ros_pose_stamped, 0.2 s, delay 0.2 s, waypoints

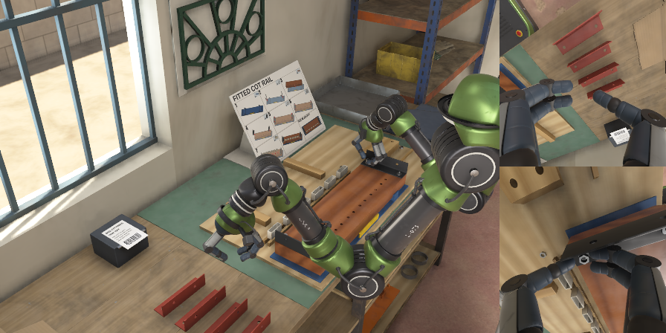R 497 -246 79, 0 -1 -100, -97 26 0, 18, tips 0 -19 129, 12 16 131, -12 17 131. L 470 500 195, 6 5 -100, 55 83 8, 26, tips 0 22 129, 12 -21 130, -12 -21 130. Base. Camera -137 1187 1033, 53 -66 -54, -79 -62 -2
right_pose: {position: {x: 0.4965, y: -0.2461, z: 0.0792}, orientation: {x: 0.608, y: -0.794, z: 0.002, w: 0.002}}
right_gripper: {position: 0.0184}
right_thumb: {thumb_x: 0.0000, thumb_y: -0.0189, thumb_z: 0.1293}
right_index: {index_x: 0.0115, index_y: 0.0163, index_z: 0.1314}
right_middle: {middle_x: -0.0115, middle_y: 0.0168, middle_z: 0.1314}
left_pose: {position: {x: 0.4698, y: 0.4995, z: 0.1948}, orientation: {x: 0.290, y: 0.956, z: 0.034, w: 0.019}}
left_gripper: {position: 0.0260}
left_thumb: {thumb_x: 0.0000, thumb_y: 0.0222, thumb_z: 0.1292}
left_index: {index_x: 0.0115, index_y: -0.0211, index_z: 0.1302}
left_middle: {middle_x: -0.0115, middle_y: -0.0207, middle_z: 0.1304}
base: {forward: 0.0000, left: 0.0000, turn_left: 0.000}

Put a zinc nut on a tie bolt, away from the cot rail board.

right_pose: {position: {x: 0.4971, y: -0.2462, z: 0.0811}, orientation: {x: 0.604, y: -0.797, z: 0.001, w: 0.000}}
right_thumb: {thumb_x: 0.0000, thumb_y: -0.0181, thumb_z: 0.1291}
right_index: {index_x: 0.0115, index_y: 0.0170, index_z: 0.1303}
right_middle: {middle_x: -0.0115, middle_y: 0.0172, middle_z: 0.1303}
left_pose: {position: {x: 0.4699, y: 0.4989, z: 0.1949}, orientation: {x: 0.290, y: 0.956, z: 0.033, w: 0.019}}
left_gripper: {position: 0.0264}
left_thumb: {thumb_x: 0.0000, thumb_y: 0.0224, thumb_z: 0.1293}
left_index: {index_x: 0.0115, index_y: -0.0213, index_z: 0.1303}
left_middle: {middle_x: -0.0115, middle_y: -0.0210, middle_z: 0.1305}
base: {forward: -0.0001, left: 0.0000, turn_left: 0.000}
